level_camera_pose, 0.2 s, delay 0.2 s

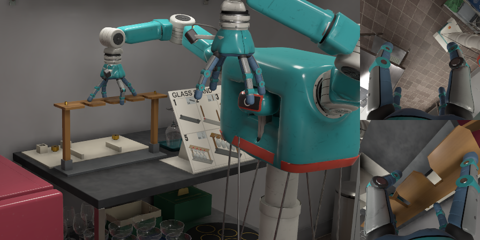R -220 420 2056, 2 100 2, -63 0 78, 94, tips 0 -54 123, 94 0 110, 0 53 124, -90 0 113. L 109 220 1184, 0 100 0, -43 0 90, 126, tips 0 73 123, 73 0 123, 0 -73 123, -73 0 123. Base. Camera 656, 1 23 97, 100 -3 0
R445605764502600502437500578094t500500500i500500500m500500500r500500500 L527555546500600500457500590126t500500500i500500500m500500500r500500500 B500500500

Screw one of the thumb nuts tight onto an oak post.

R445601764502600502437500578094t500499500i502500498m500501500r495500496
